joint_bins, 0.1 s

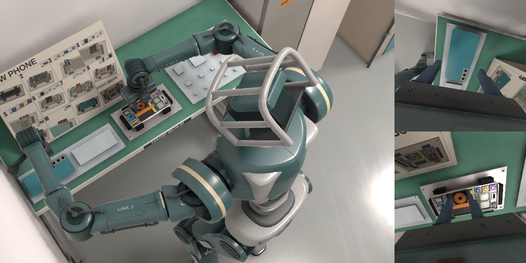R joints 83 2 -93 72 -96 85 -101, 480 49 47, 0 -1 -100, -16 -99 1, 35. L joints 86 61 -91 76 -91 85 -84, 509 432 76, 0 0 -100, 99 -16 0, 88. Torso joints 416. Base. Camera -268 618 1725, 29 -34 -90, -71 -70 4

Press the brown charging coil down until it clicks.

128 128 128 128 128 128 128 0 128 128 128 128 128 128 128 203 128 128 128 128
